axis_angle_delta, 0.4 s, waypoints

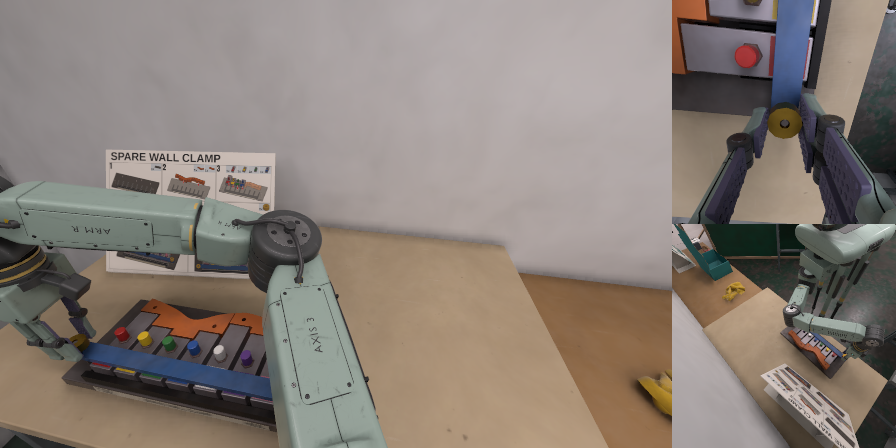R 373 517 81, 0 0 -100, -98 -22 0, 28. Base. Camera 241 28 481, 80 27 -54, 32 -95 0

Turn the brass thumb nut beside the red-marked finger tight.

position: 0.0 0.1 -0.1; rotation: 0.00 0.01 -1.00 11.1; gripper: 0.0
base: 0.0 -0.1 0.0
